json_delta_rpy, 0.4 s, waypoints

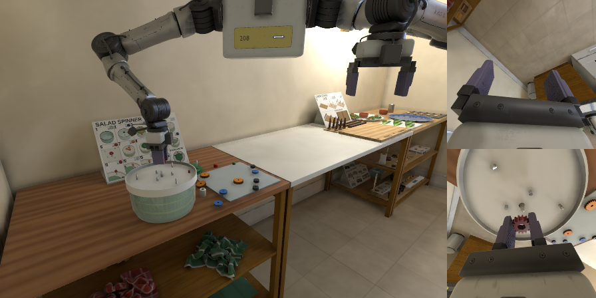R 324 -334 198, 0 0 -100, -99 -10 0, 27. L 445 270 445, 0 0 -100, 0 100 0, 94. Base. Camera 1057 28 498, -93 -17 -32, -18 98 -1

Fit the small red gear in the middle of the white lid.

{"right": {"position": {"x": -2.2, "y": -2.1, "z": -19.1}, "rotation": {"roll": 0.4, "pitch": 0.3, "yaw": 1.0}, "grip": 0.00}, "left": {"position": {"x": 0.0, "y": -0.1, "z": -0.1}}, "base": {"forward": 0.1, "left": -0.1, "turn_left": 0.0}}
